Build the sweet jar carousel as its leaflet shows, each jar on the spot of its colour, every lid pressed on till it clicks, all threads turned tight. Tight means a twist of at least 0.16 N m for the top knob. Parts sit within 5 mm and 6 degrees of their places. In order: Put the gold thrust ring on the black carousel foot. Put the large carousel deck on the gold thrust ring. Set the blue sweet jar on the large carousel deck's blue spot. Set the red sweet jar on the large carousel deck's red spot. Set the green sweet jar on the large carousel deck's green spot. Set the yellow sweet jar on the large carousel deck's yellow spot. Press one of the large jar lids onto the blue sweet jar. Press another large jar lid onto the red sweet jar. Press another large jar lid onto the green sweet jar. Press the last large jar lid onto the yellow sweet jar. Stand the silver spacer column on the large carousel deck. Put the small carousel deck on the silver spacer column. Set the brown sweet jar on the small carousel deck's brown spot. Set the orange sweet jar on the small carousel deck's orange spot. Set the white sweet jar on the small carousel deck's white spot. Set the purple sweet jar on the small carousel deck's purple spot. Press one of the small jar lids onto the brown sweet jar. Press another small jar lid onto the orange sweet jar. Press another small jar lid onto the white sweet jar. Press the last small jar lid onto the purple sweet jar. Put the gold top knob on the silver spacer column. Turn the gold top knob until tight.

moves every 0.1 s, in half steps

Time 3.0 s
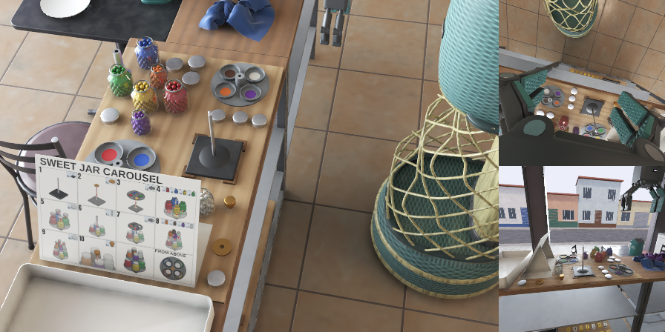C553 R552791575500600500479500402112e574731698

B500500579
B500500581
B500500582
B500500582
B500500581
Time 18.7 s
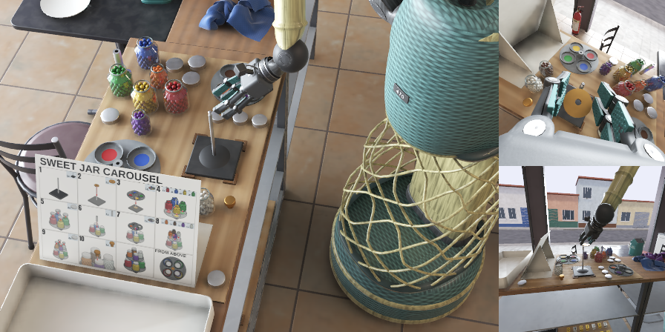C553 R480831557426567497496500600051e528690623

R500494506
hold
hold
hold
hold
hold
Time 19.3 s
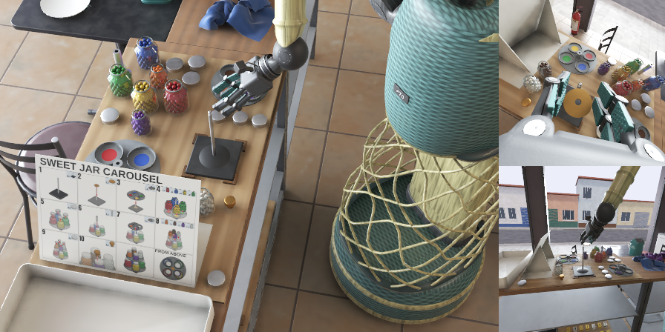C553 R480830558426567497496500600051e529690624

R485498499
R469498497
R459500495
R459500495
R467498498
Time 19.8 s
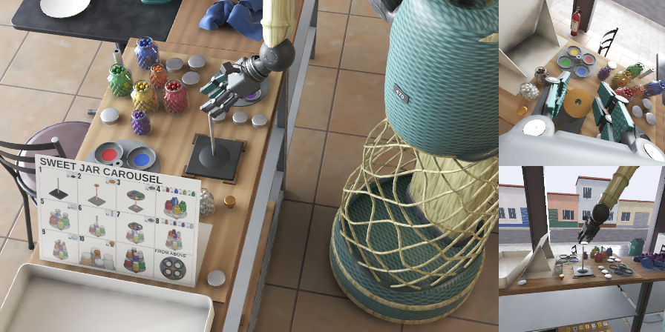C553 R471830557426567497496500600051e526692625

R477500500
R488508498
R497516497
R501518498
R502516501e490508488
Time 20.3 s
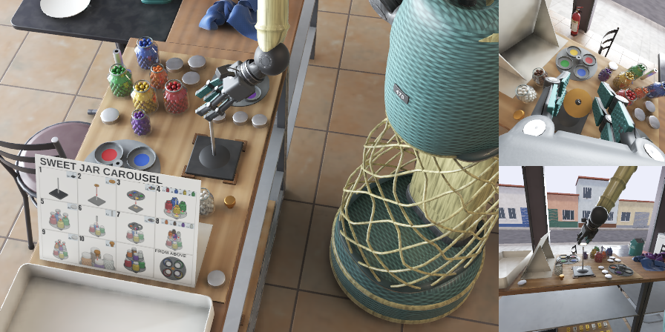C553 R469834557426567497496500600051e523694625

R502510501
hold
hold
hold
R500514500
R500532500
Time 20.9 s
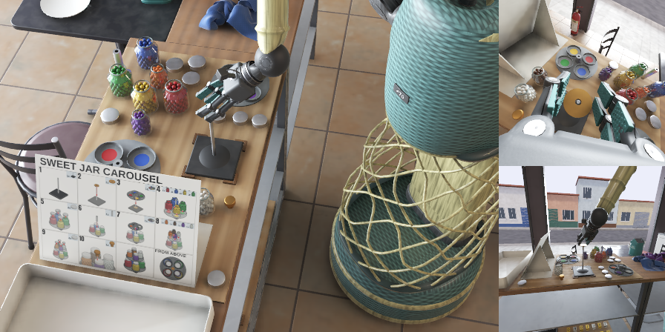C553 R469836557426567497496500600051e521695623

R498556499
R500572500
R500578500e436556460
R500578500e440560460
R500580500e440564460
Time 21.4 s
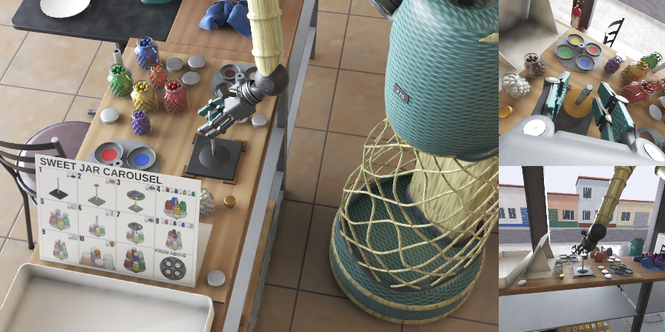C553 R469854557426567497496500600051e506708614

R500580500e443568463
R500580500e445570466
R500576500e438582489
R500564500e437582514
R499552502e453566512
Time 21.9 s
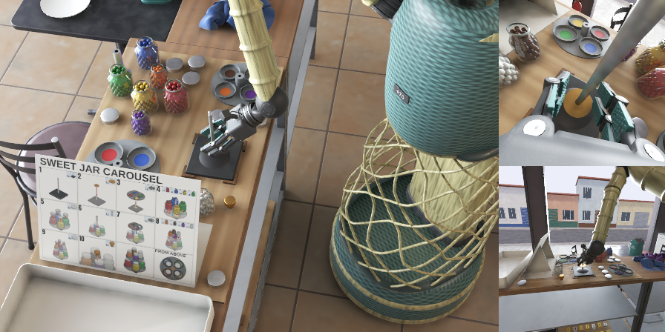C553 R469874557426567497496500600051e489729609

R499538502e473544498
R500526500
R500514500
hold
hold
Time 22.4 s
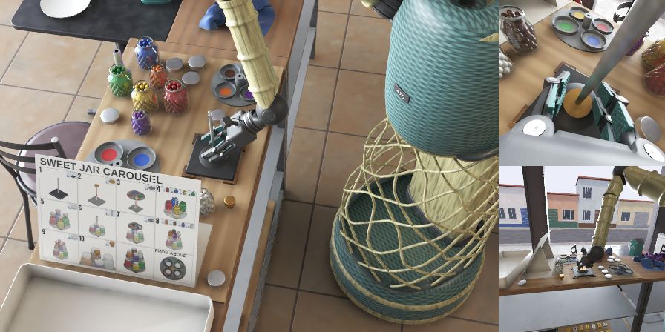C553 R469880557426567497496500600051e485735608

R500506500500500500513
hold
hold
hold
R511488500
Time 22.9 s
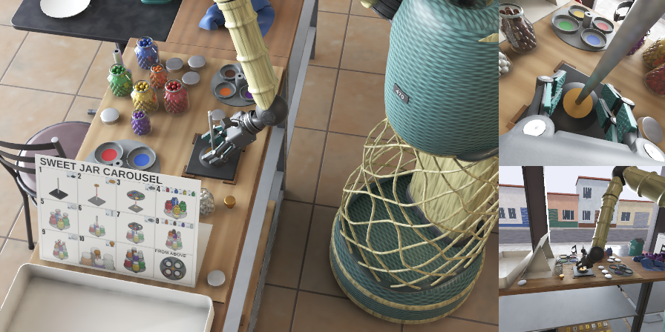C553 R469881557426567497496500600064e485735608

R528470500
R542454501
R551442502e534448507
R547428501e544436515
R532414500500500500500e554424532
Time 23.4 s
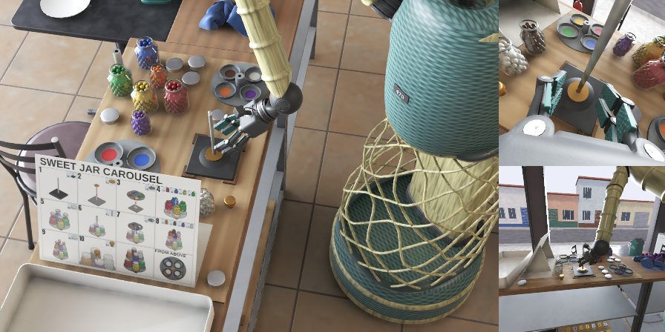C553 R479868558426567497496500600064e492724610

R517402500e566414547
R506396500e576412559
R503392499e582416566
R500392500e586420567
R500390500
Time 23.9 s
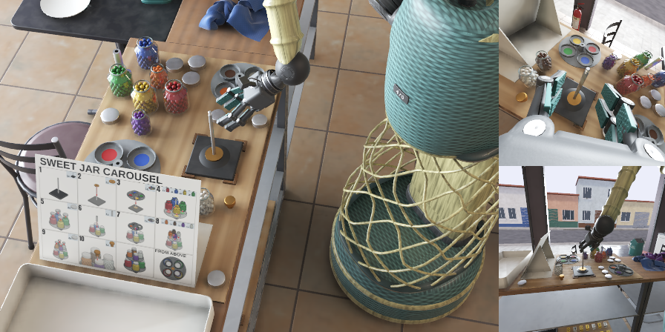C553 R481840558426567497495500600064e513702626

R498392499500498500500
R490396498500492500500
R480404497500484500500
R470432495500474500497
R462470494500468500500
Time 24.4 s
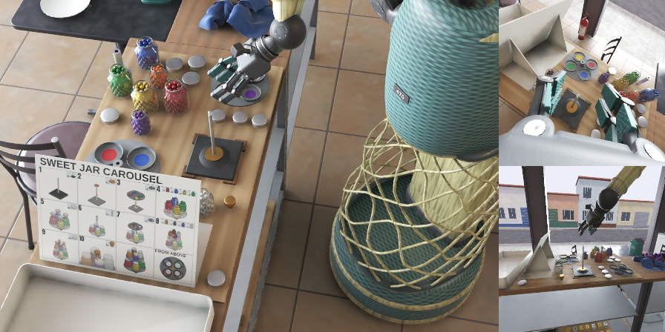C553 R478815557427567488484500599062e531692649

R458504492500464500500
R456524492500462500500e463542558
R458530492499462502500
R460532493499464502500
R460534493500464500500
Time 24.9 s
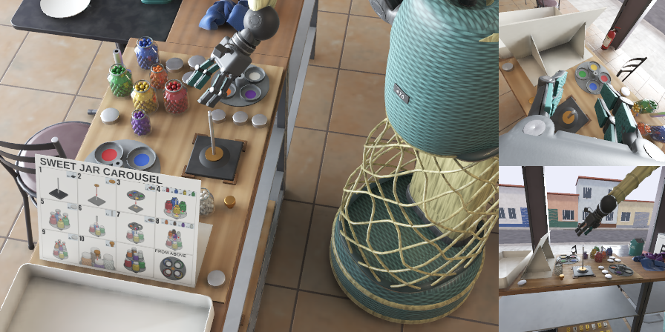C553 R466819555435567464452500588061e522703665

R460534493500462500497
R460534493500462500500
R460532493500462500500
R460534493498462499500
R462534494498462499500
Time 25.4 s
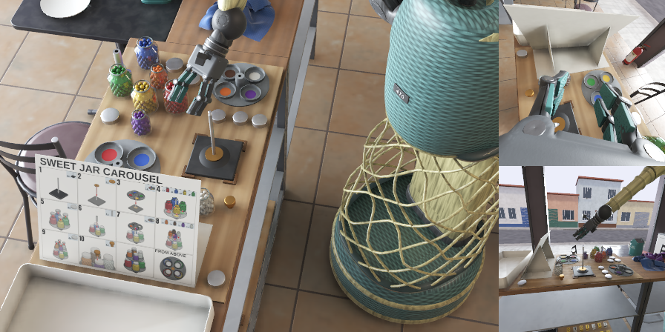C553 R455828553451567444424500566058e514714674

R461534496500464500497
R460532493500464500500
R460534491500464500500
R462532494499462502500
R461532496500462500500
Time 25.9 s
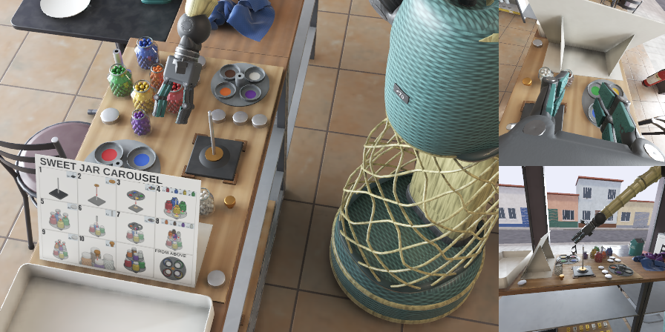C553 R444837551473567431407500536055e506721671

R461532496500464500500
R460532493500464500497
R462530494500464500500
R462530494500464500500e457544473
R462532494500464500500e455550472
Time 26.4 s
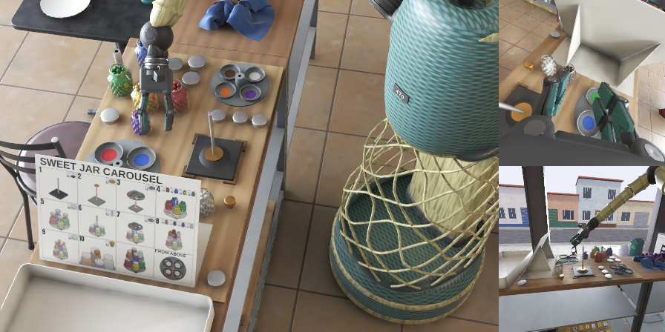C553 R434845550499567426400500502052e495730663

R459532495500464500500e456550464
R459530495500464500500e456548458
R462530494499464502496e457550456
R462532494499464502500
R462532494500464500497
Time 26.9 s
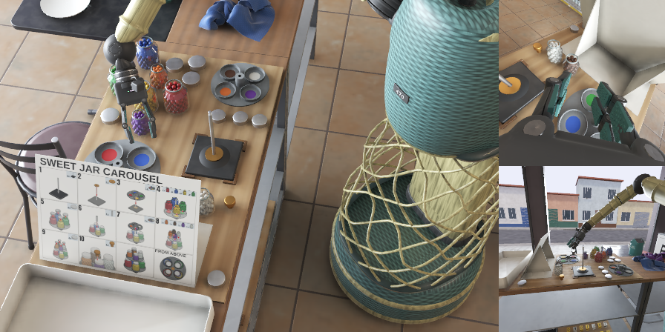C553 R423854549524567430405500468048e483743651

R462532494500464500500
R461532496500464500500
R461530496500464500500
R461532496500464500500
R462532494499464502497
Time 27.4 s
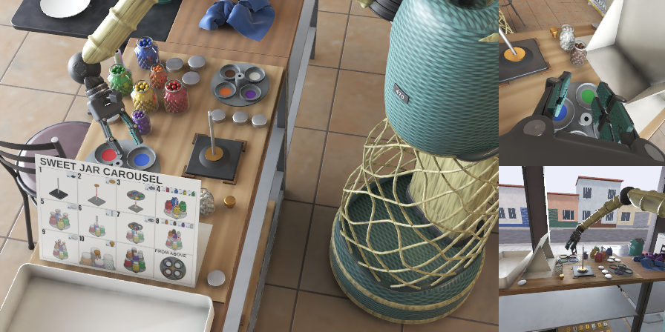C553 R412863548547567442422500437047e473761634

R464530495499466502500
R468528494500470500500
R476522495500476500500
R484514496500482500500
R492506499500490500500
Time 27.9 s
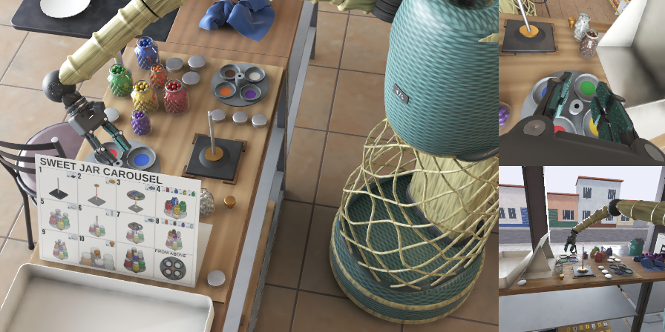C553 R404869547560567456441500419044e468779617

R496504499500496500500
hold
hold
hold
R500498500
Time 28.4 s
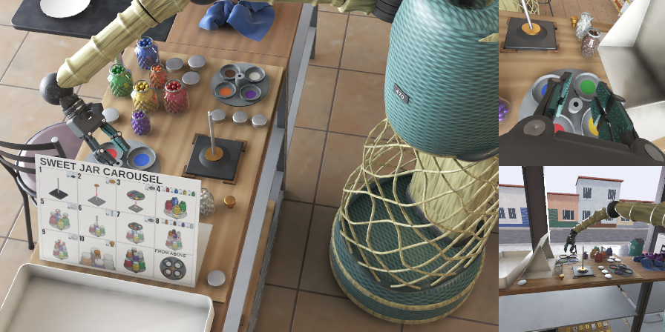C553 R403870547561567457442500418044e468781616

hold
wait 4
R503498499
hold
R501498498
R501498498
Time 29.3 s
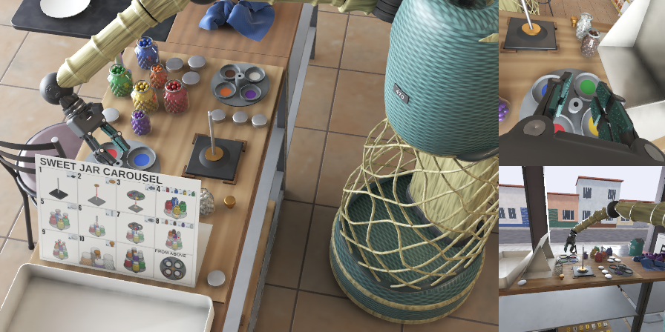C553 R403870547561567457442500418044e468781616

hold
R503502499
R503516499501498503500
R503532499
R501538496500498500500
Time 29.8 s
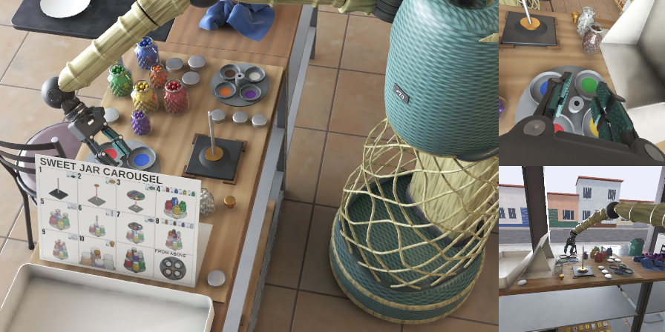C553 R403874547561567458443500418044e468783615

R501538498
R502534501
R502524501
R503514499
hold
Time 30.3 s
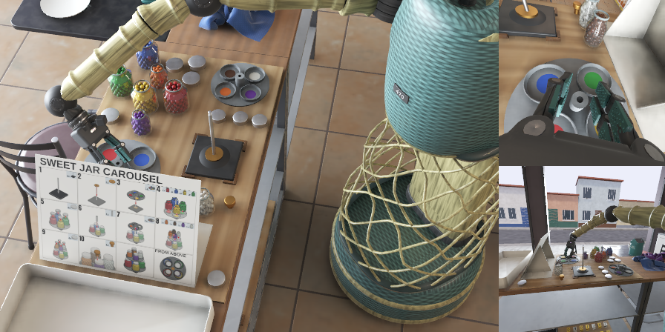C553 R403881546561567458444500417044e467789613

hold
R500498500500500500468
hold
hold
hold
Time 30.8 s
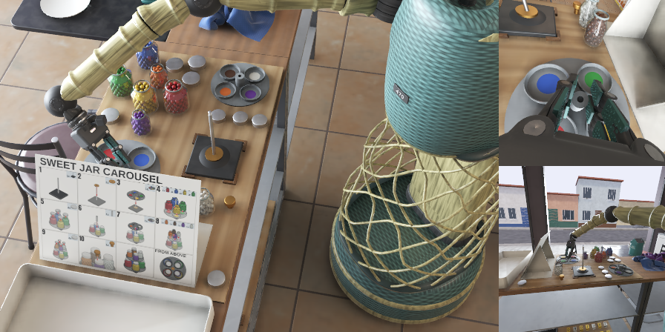C553 R403881547561567458444500417025e467789613

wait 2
R500494500
R500470500
R501440498
R503410499
R503394499
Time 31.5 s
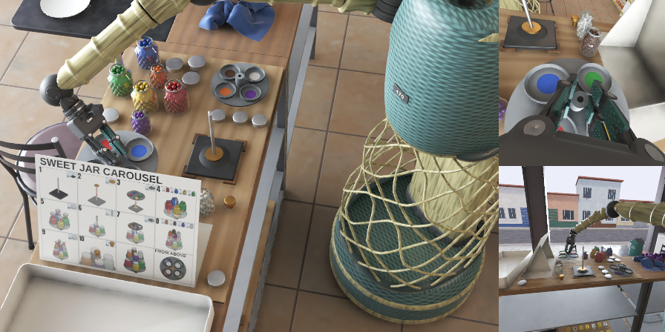C553 R403867547561567458443500418025e468781615

R502388501e513434522
R503388499
R506388500500494500500
R510392502500488500500
R519406501500478500500
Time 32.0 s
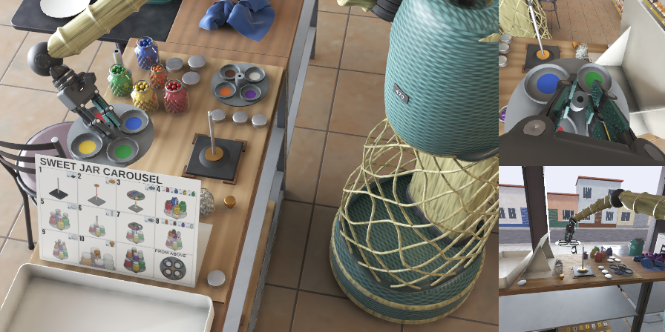C553 R405838547563567462448500414025e472764618

R526426504501468498500
R529456503501462498500
R529480503501462498500
R530492505500462500500
R530494505500460500500
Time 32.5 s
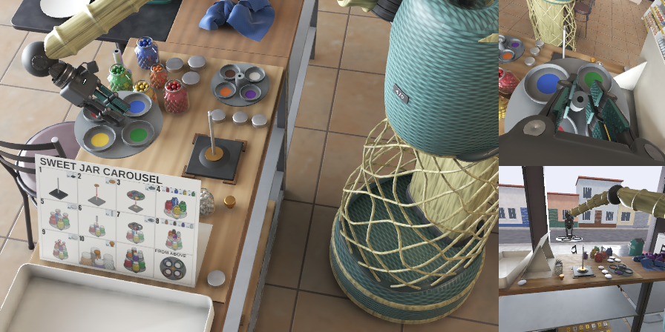C553 R412830549572567485480500402025e474759612

R530494505500460500500
R531496503500462500500
R530496505502462501500
R530494505502462501500e505488481
R529494503500462500500
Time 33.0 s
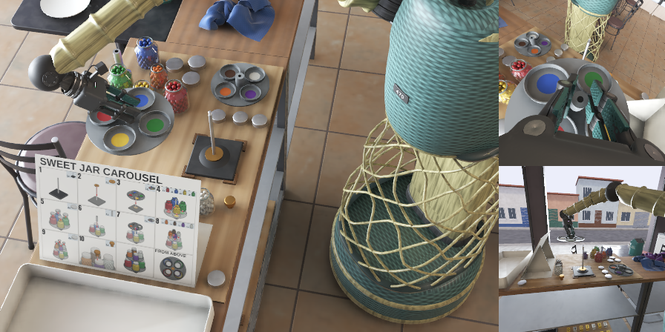C553 R420828550573567511515500401025e476756606

R530496505501462498500
R529496507500462500500
R528494504500462500500
R529492503500462500500
R529494503502462501500
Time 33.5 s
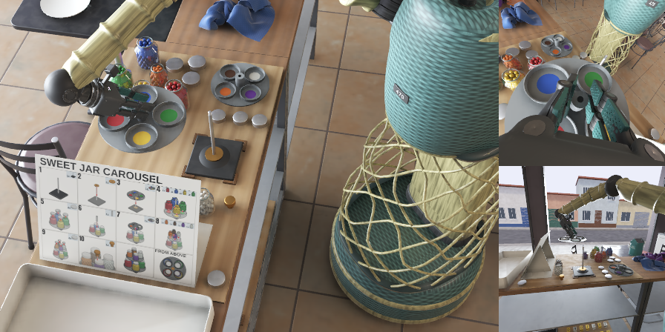C553 R428828552565567536549500413025e479749602

R528494504502464501500
R528494504500464500500e521462484
R526492504500462500500e529454475
R526492504500462500500e531454475
R529492503500462500500e537450471
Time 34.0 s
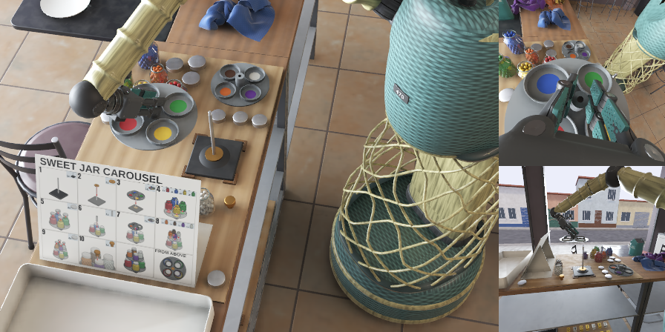C553 R435827553548567557576500435025e485739597

R528494504500462500500e539448472
R526492504499464502500
R527492502499464502500
R526492504500464500500
R528494504500462500500
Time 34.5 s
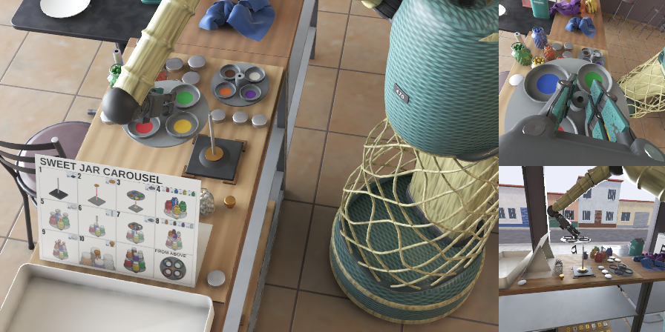C553 R442825555526567570594500465025e494727593

R527494502500462500500
R527492502500464500500e524468511
R527492502500464500500e522470515
R528494504500464500500e524468516
R528494504500464500500e524468516
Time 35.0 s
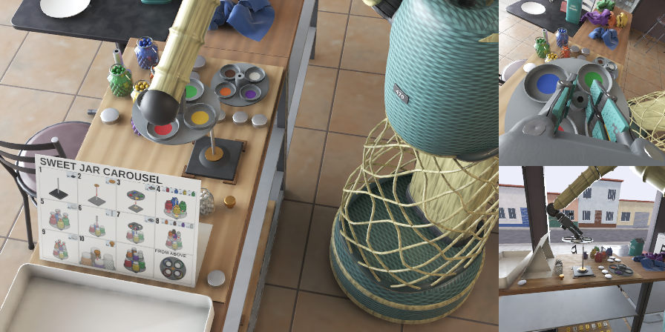C553 R449824556500567574600500500025e501717596

R527492502500464500500
R527492502500464500500
R527494502500464500500
R526494504500462500500
R529494503500462500500e522472528
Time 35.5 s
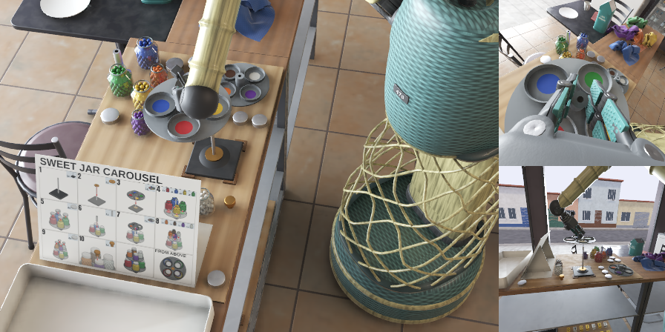C553 R456823557474566570594501535025e508708601

R529492503500464500500e518476531
R527494502501464498500
R527494502501464498500
R529492503500464500500
R529492503498464499500e520478538
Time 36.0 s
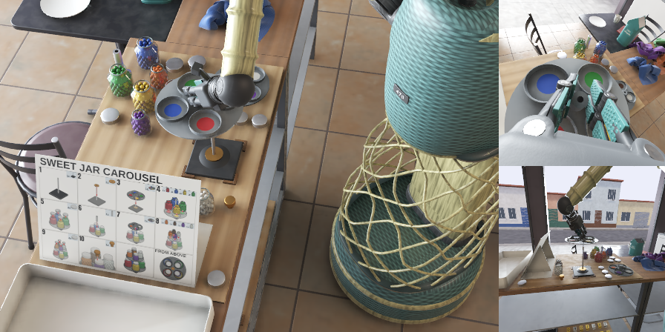C553 R464822557452566557576500565025e515701608

R527494502498464499500e502492552
R525500503500468500500e496498550
R521504502500472500500e502498535
R515514499501482498500e499500515
R509522499501492498500e493506497
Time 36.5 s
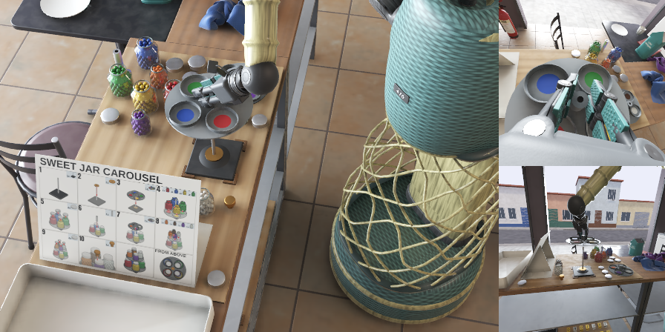C553 R469823558440567543558500581025e515700618

R502520501500496500500e492508493
R500510500
hold
hold
hold
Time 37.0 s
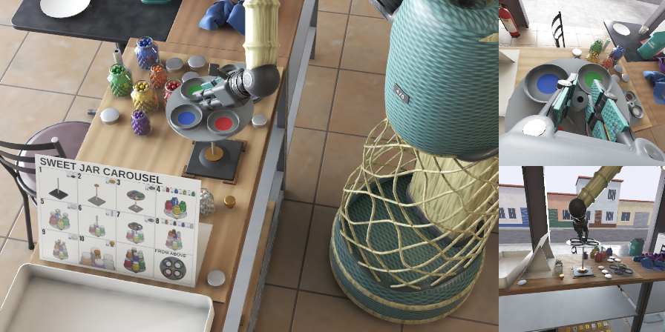C553 R469825558439567542557500582025e514701617

R500500500
hold
hold
R501498498
R501500496
R501506498
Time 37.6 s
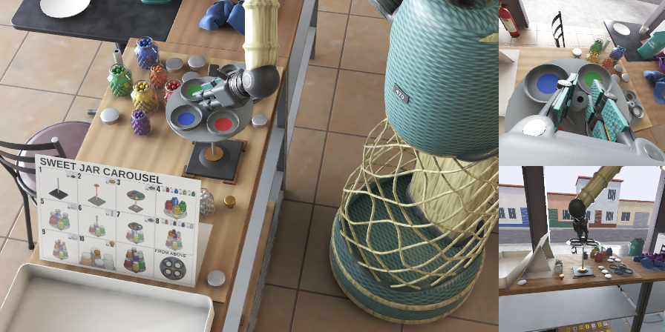C553 R469826558439567542557500582025e514701617

R503512499
R503514499
R500516500
R500516500
R502514501
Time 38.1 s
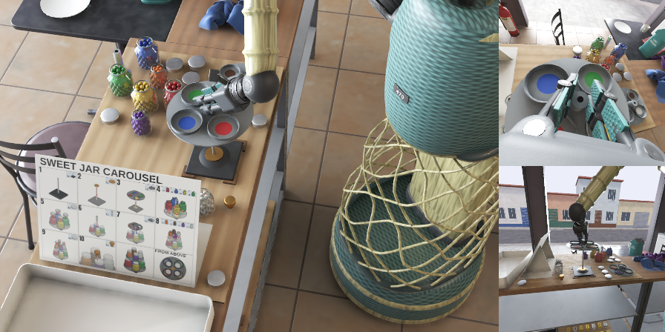C553 R469830558439567542557500582025e512702614

R503506499
hold
hold
hold
R500524500e485516488
R500552500e472530472
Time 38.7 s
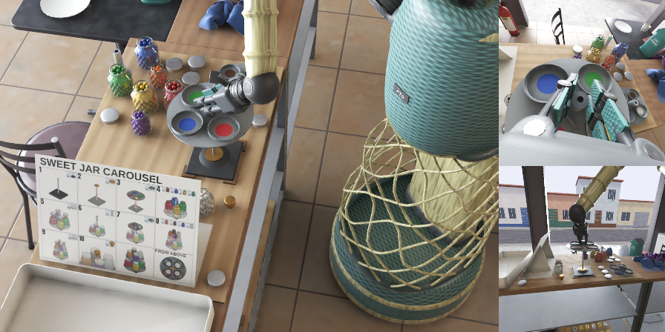C553 R469833558439567542557500582026e511704613

R501574498e464540459
R501582498e462546453
R503586499e458552452
R503586499e460554453
R501586498e462556453
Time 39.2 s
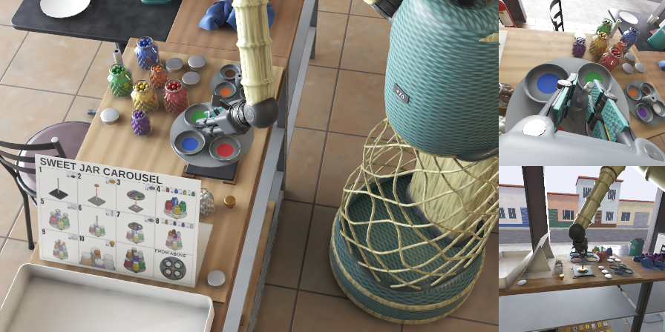C553 R469855558439567543557500582025e501716600

R503582499e464558459
R502572501e471552465
R502558501e477544472
R501542498e483534478
R503528499500500500500e489524485
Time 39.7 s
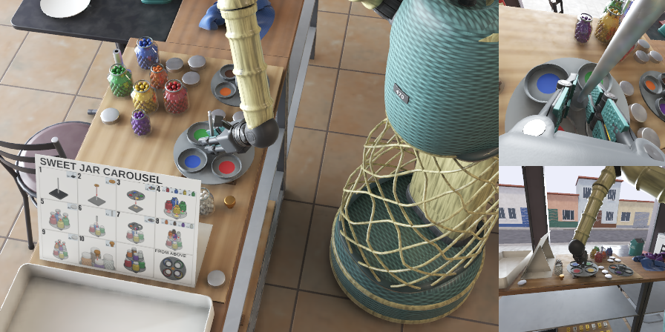C553 R469873558439567543557500582025e493729591

R502514501
hold
hold
R500504500501500498514
hold
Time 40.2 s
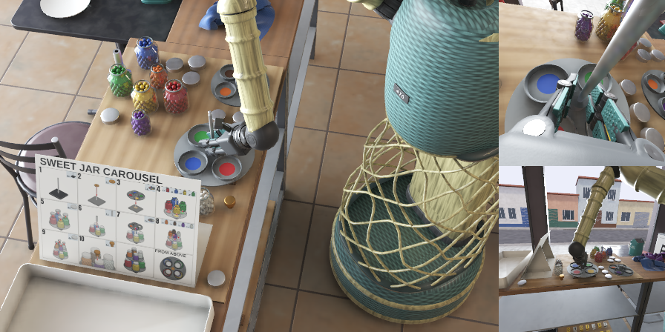C553 R469875558439567543557500582029e492731590

R500502500
hold
R508490495
R523472485
R535454475e525468497
